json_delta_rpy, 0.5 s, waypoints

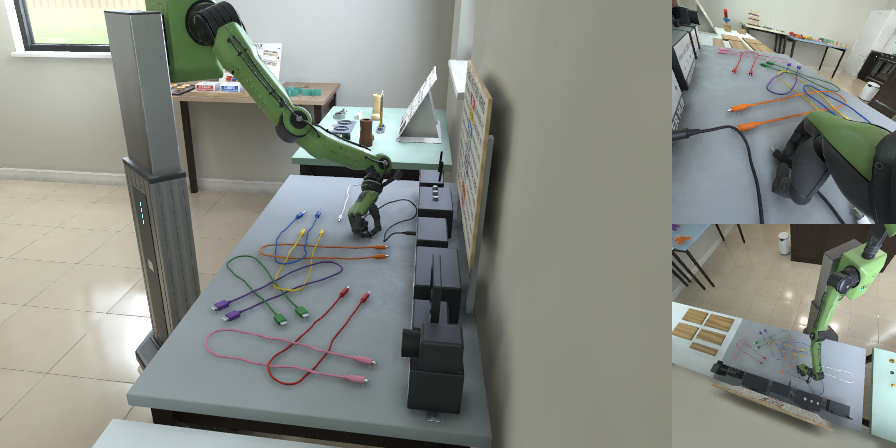R 312 -551 -4, 1 -36 -93, -100 -3 0, 4, tips 18 32 106, 18 59 107, 6 44 74, -10 40 66. Base. Camera -604 -1612 663, 55 73 -41, 80 -60 0

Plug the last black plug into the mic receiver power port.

{"arm": {"position": {"x": -1.2, "y": 0.4, "z": -3.1}, "rotation": {"roll": 0.1, "pitch": 0.1, "yaw": 0.1}, "grip": 0.00, "thumb": {"thumb_x": 2.3, "thumb_y": 18.7, "thumb_z": -9.8}, "index": {"index_x": 3.9, "index_y": -16.8, "index_z": -10.8}, "middle": {"middle_x": 0.0, "middle_y": 0.0, "middle_z": -3.0}, "ring": {"ring_x": 0.0, "ring_y": 0.0, "ring_z": -3.0}}}
